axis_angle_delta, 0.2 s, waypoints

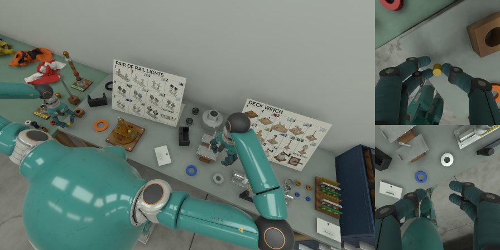R 312 -382 261, 1 0 -100, -43 -90 0, 38, tips 0 -28 146, 12 27 147, -12 26 146. L 279 449 35, -3 -8 -100, 87 -50 1, 14, tips 0 15 145, 12 -19 147, -12 -13 147. Base. Camera -61 -318 954, 54 14 -83, 36 -93 9

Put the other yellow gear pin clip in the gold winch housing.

right position: 0.0 0.0 0.0; rotation: 0.15 -0.58 -0.80 0.5; gripper: 3.9; thumb: 0.0 0.0 -0.1; index: 0.0 0.0 0.0; middle: 0.0 0.0 0.0
left position: 1.3 -4.9 1.2; rotation: -0.04 -0.21 -0.98 0.4; gripper: 1.2; thumb: 0.0 0.0 0.0; index: 0.0 0.0 0.0; middle: 0.0 0.1 -0.1
base: 0.0 0.0 0.0
